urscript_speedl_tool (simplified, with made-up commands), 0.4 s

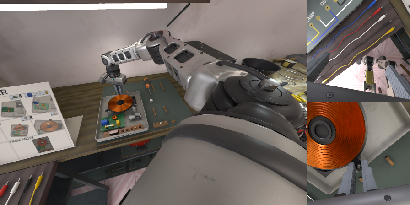R -216 414 509, 0 100 0, -97 0 26, 13. L -468 208 -91, 0 100 0, 62 0 79, 110. Base. Head -52 45. Camera 1288, 0 71 71, 100 0 0

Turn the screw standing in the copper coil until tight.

right: speedl(in_tool([-0.001, 0.000, -0.009, 0.00, 0.00, -1.80]), a=5)
right: rq_move(225)
left: speedl(in_tool([0.000, 0.000, 0.000, 0.00, 0.00, 0.00]), a=5)
left: rq_move(0)
set_base([0.000, 0.000, 0.000])
set_head([0.00, 0.00])
